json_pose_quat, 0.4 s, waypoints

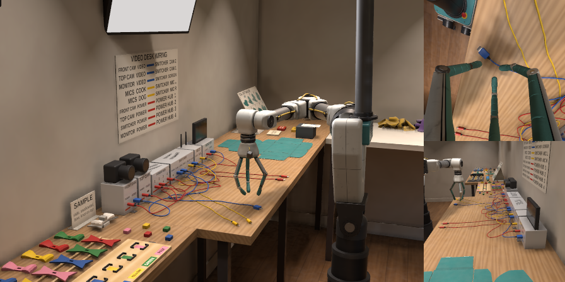R 422 -202 60, -3 -1 -100, 99 -16 -3, 41, tips 0 -41 199, 17 10 199, -17 10 199. Base. Camera -145 1704 717, 35 -91 -22, -93 -36 0
{"arm": {"position": [0.422, -0.202, 0.060], "rotation": [0.009, -0.760, -0.649, 0.014], "gripper": 0.041, "thumb": [0.000, -0.041, 0.199], "index": [0.017, 0.010, 0.199], "middle": [-0.017, 0.010, 0.199]}, "base": [0.000, 0.000, 0.000]}

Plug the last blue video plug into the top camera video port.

{"arm": {"position": [0.397, -0.186, 0.033], "rotation": [0.004, -0.842, -0.540, 0.000]}}
